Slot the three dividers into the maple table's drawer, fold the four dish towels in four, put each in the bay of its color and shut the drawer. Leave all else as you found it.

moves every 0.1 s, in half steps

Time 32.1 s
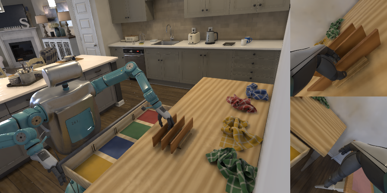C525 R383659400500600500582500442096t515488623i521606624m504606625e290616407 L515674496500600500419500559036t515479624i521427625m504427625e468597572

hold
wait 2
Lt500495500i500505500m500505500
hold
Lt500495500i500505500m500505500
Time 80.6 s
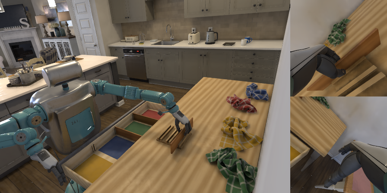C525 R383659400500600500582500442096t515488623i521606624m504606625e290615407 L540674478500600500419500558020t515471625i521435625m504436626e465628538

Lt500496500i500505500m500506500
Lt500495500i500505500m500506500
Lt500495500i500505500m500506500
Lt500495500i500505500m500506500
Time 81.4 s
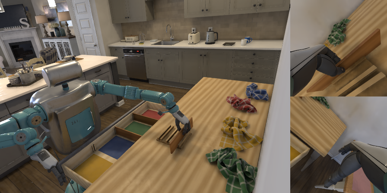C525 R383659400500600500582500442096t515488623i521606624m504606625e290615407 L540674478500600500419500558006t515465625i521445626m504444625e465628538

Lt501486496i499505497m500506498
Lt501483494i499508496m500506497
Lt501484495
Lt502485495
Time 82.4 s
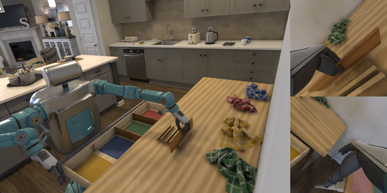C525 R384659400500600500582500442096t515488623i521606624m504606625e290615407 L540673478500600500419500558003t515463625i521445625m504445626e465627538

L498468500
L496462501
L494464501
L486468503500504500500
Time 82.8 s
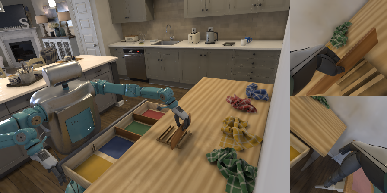C525 R383659400500600500582500442096t515488623i521606624m504606625e290615407 L539665479500600500419500558003t516463625i521445625m504446626e466625540

L474474505500510500500
L458482506500516502500e518510564
L445488509500520502500
L433492511500524502500
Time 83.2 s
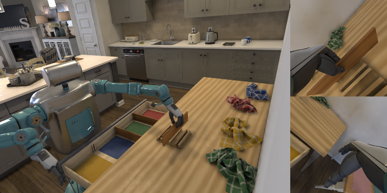C525 R384659400500600500582500442096t515488623i521606624m504606625e290615407 L529662480500600500427500568003t516463625i521445625m504446626e470627553

L425496512500528502500
L419500511500530502500
L419500511498530502500t500486495
L418500509498530502500
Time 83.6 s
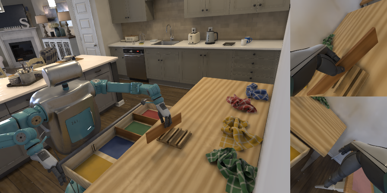C525 R384659400500600500582500442096t515488623i521606624m504606625e290615407 L514662483500600500441500580003t516463625i521445625m504446626e472632566

L420500509500530502500
L424502506500530500500e499506535
L425504502500530502500e499504529
L427508500500532502500
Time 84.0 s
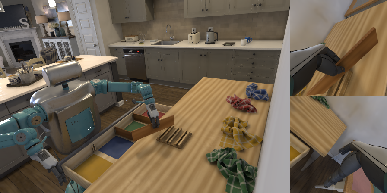C525 R383660400500600500582500442096t515488623i521606624m504606625e290615407 L496663484501600500462500592003t516463625i521445625m504446626e471634574

L428510497500532502500
L430508495500530502500
L430508495500528502500
L429510493500530502500
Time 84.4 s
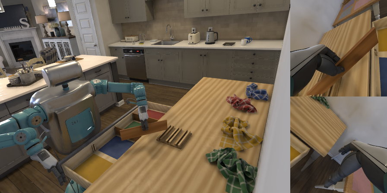C525 R383659400500600500582500442096t515488623i521606624m504606625e290616407 L481665484500600501483499599003t516463625i521445625m504446626e471636576

L431510493500530500500
L431508493500530500500m500507496
L432510495500530502500
L430510495500530502500
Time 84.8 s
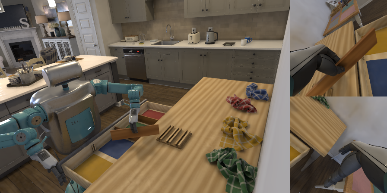C525 R383659400500600500582500442096t515488623i521606624m504606625e290615407 L466667483500600501506499600003t516463625i521445625m503446625e471639575

L430510495500530500500
L430510495500530500500
L432510495500528502500
L432510495500528502500e499504484
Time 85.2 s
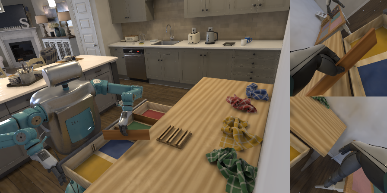C525 R383659400500600500582500442096t515488623i521606624m504606625e290615407 L453669482500600501524499597003t516463625i521445625m503446625e470641572

L432510497500528500500
L435508498500524500500
L437508502500520502500
L440506503500518502500
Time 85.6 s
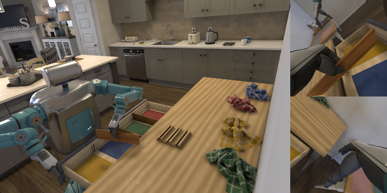C525 R383660400500600500582500442096t515488623i521606624m504606625e290615407 L437671482500600500543499590003t516463625i521445625m503446625e470642568

L442506507500514500500
L443506509500512500500
L447506510500510500500
L449508510500508502500t499486496
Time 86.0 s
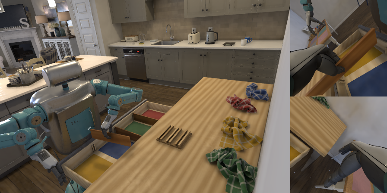C525 R383659400500600500582500442096t515488623i521606624m504606625e290615407 L425673484501600500551499586003t516463625i521445625m503446625e469644565

L453510509500508502500
L463514507500506500500
L471520506500506500500
L480526504
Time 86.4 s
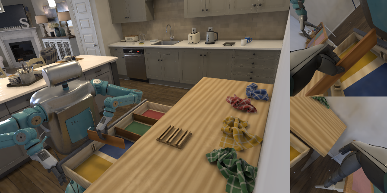C525 R383659400500600500582500442096t515488623i521606624m504606625e290615407 L418676485500600501555499584003t515463625i521445625m503446625e468647563

L488532502
L494534501
L498532500
L500524500
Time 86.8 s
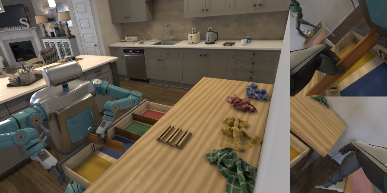C525 R383659400500600500582500442096t515488623i521606624m504606625e290615407 L417683485500600501555500584003t515463625i521445625m503446625e467651564

L500516500
hold
hold
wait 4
L500500500500502498500
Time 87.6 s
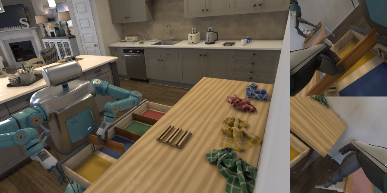C525 R383659400500600500582500442096t515488623i521606624m504606625e290615407 L417685485500600501555500584003t515463625i521445625m503446625e466652565

hold
L500502498502504500500
L500502498504506499500
L498504498504508499500
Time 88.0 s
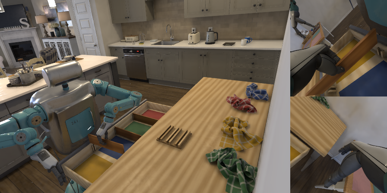C525 R383659400500600500582500442096t515488623i521606624m504606625e290615407 L417685485501600502557498582003t515463625i521445625m503446625e466652564

L500504498504506497500
L500502500504506497500
L500502500504506497500
L498504498502506500500t499486495m501508496
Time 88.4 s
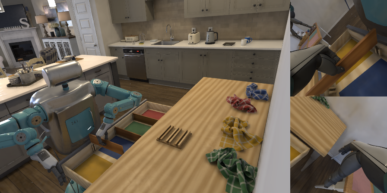C525 R383659400500600500582500442096t515488623i521606624m504606625e290615407 L417686485503600504561495579003t515463625i521445625m503446625e466651562

L498506498502506500500
L500508498
L500508500502502500500
L500510500
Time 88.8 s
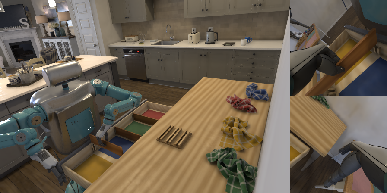C525 R383659400500600500582500442096t515488623i521606624m504606625e290615407 L416688485503600505563494577003t515463625i521445625m503446625e466652561

L500512500
L500512500
L500510500
L500510500
